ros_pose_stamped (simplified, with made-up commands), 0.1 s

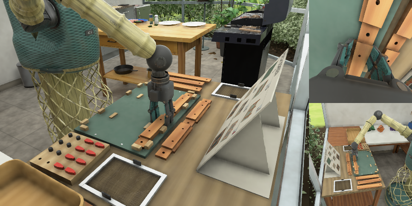R 805 -304 33, 0 0 -100, 100 -3 0, 48. Base. Camera 1162 -937 493, -46 75 -48, 87 49 -5
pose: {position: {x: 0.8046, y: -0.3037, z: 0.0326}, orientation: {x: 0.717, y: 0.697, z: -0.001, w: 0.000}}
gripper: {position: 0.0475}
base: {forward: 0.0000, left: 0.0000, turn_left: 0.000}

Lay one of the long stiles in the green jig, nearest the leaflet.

pose: {position: {x: 0.8047, y: -0.3035, z: 0.0311}, orientation: {x: 0.716, y: 0.698, z: -0.002, w: -0.001}}
gripper: {position: 0.0577}
